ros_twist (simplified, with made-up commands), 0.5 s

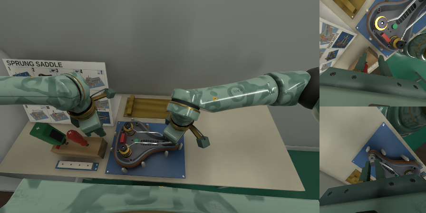R 316 -45 132, 0 0 -100, -82 57 0, 14. L 319 228 160, 1 -1 -100, -86 -52 0, 34. Base. Camera 123 5 615, 56 4 -83, 6 -100 0

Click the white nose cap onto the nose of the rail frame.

right_twist: {linear: {x: 0.005, y: 0.002, z: -0.044}, angular: {x: 0.00, y: 0.00, z: 0.00}}
right_gripper: {position: 0.008}
left_twist: {linear: {x: 0.000, y: 0.000, z: 0.000}, angular: {x: 0.00, y: 0.00, z: 0.00}}
left_gripper: {position: 0.034}
cmd_vel: {linear: {x: 0.000, y: 0.000}, angular: {z: 0.000}}
